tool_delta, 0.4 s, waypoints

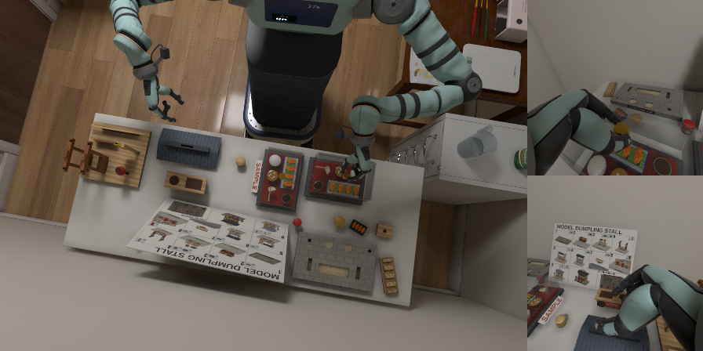R -244 938 316, 62 75 -24, -36 0 -93, 26, tips 13 12 104, 12 66 105, 5 36 62. L 248 1022 145, -44 82 -38, -64 2 77, 9, tips 13 -24 104, 13 -53 105, 6 -38 53. Base. Camera 1184, 0 99 14, 100 0 0

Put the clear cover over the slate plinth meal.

R500500500500500500501t500500500i500500500m500500500 L485501520500500499491t502487496i502513496m500500500 B500500500
